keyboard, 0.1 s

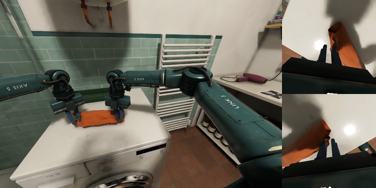R -112 336 368, -2 100 -10, 97 0 -25, 16. L -314 326 340, 6 100 -7, 68 1 73, 16. Base. Camera 386, 0 47 88, 100 0 0

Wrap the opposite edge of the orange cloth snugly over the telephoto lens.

R> d1 s1
